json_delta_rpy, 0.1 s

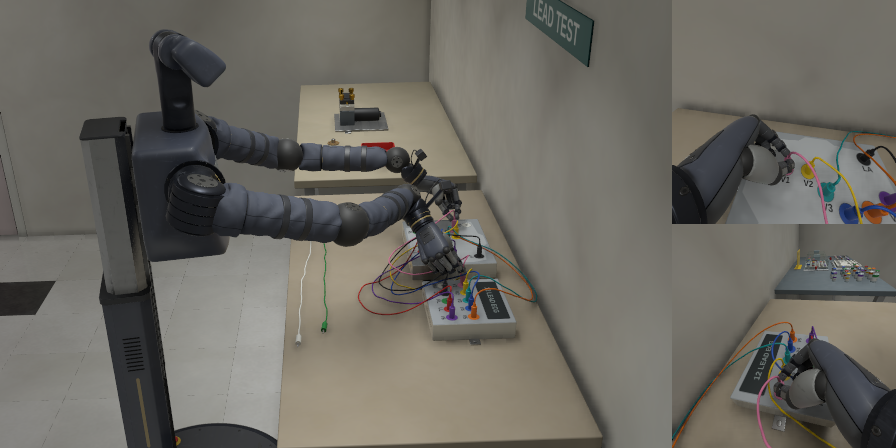R 682 -83 89, 61 -16 -77, -26 -96 0, 0, tips 16 38 124, 16 55 125, 7 44 72, -10 40 64, -21 39 58. L 762 214 89, 16 -61 -78, -97 -26 0, 0, tips 16 -38 124, 16 -57 125, 7 -43 74, -10 -40 66, -22 -39 59. Base. Camera 86 -1652 1008, 16 89 -43, 98 -19 -2

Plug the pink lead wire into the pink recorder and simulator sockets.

{"right": {"position": {"x": -0.5, "y": 0.4, "z": -2.4}, "middle": {"middle_x": 0.0, "middle_y": 0.1, "middle_z": -2.2}, "ring": {"ring_x": 0.1, "ring_y": 0.5, "ring_z": -1.6}}, "left": {"position": {"x": 0.0, "y": 0.0, "z": -2.3}, "thumb": {"thumb_x": 1.0, "thumb_y": -5.0, "thumb_z": -2.0}, "index": {"index_x": 0.9, "index_y": 5.3, "index_z": -2.0}}}
